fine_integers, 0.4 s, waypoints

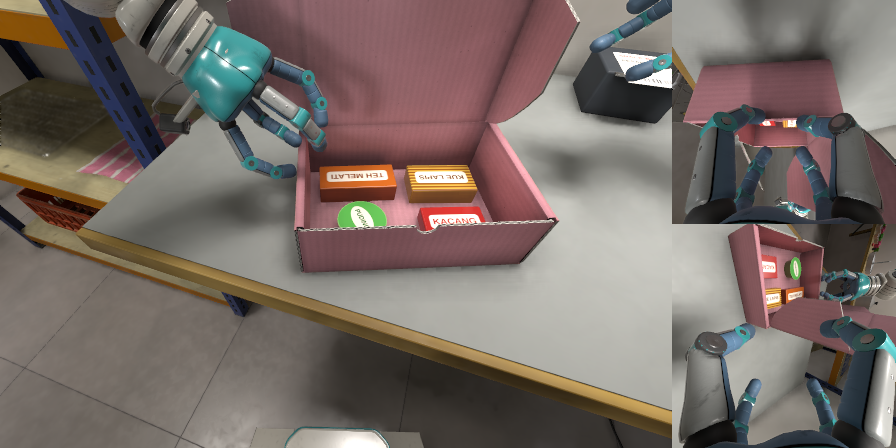R 508 -271 972, -1 76 -65, 71 46 54, 83, tips 0 -48 123, 55 0 117, 0 48 123, -48 0 123. L 438 44 881, 2 -67 -74, 70 54 -46, 42, tips 0 27 121, 35 0 122, 0 -28 122, -28 0 122. Base. Head 1 51. Camera 152 2 1090, 63 1 -78, 2 -100 0
50781,-27131,97215,-9890,-23887,-11056,8324,0,-4839,12309,5487,0,11749,0,4824,12349,-4824,0,12330,43809,4358,88140,10113,24844,-9465,4170,0,2661,12074,3537,0,12249,0,-2850,12168,-2848,0,12199,0,0,0,237,8893

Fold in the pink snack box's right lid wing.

56530,-24523,102749,-10100,-26184,-9498,8623,0,-4946,12311,4987,0,12349,0,5024,12349,-5024,0,12330,43598,4435,89121,10109,24937,-9684,3839,0,2649,12237,3154,0,12220,0,-2626,12203,-2555,0,12232,-1,0,-6,236,8888
